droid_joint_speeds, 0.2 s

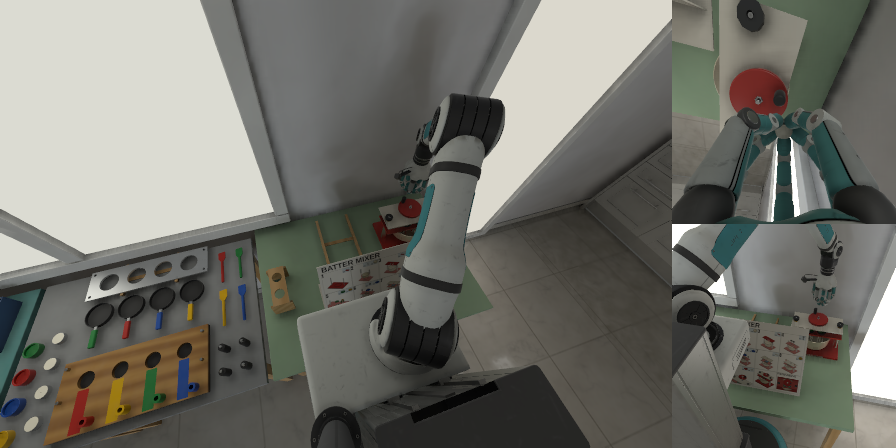R joints 32 48 85 0 47 8, 582 -324 1040, 1 0 -100, 76 -64 0, 16, tips 0 -15 146, 14 -5 146, 9 13 146, -10 13 145, -15 -5 146. Torso joints 860. Base. Camera 11 165 1794, 54 -16 -83, -28 -96 0

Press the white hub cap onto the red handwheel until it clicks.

[0.10, -0.29, 0.49, 0.00, -0.19, -0.10, 0.99, 0.000, 0.000, 0.000, 0.000, 0.000, 0.000, 0.000, 0.000, 0.000, 0.000, 0.000, 0.000, 0.000, 0.000, 0.000, 0.000, 0.000, 0.000, 0.00]
